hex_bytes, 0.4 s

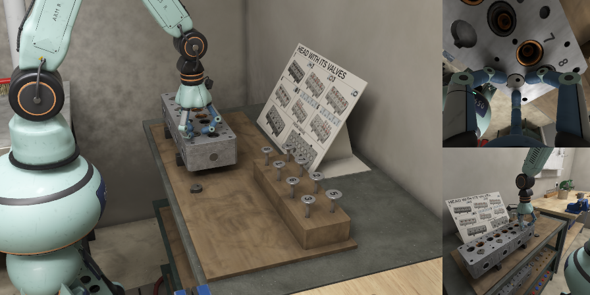R -91 556 1173, -1 100 0, 56 1 -83, 33, tips 0 -25 132, 20 12 132, -21 12 132. Base. Camera 681, -2 45 89, 100 4 0

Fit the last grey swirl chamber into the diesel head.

7FD7FF724800800800C2D800800800800800800800800800800800800
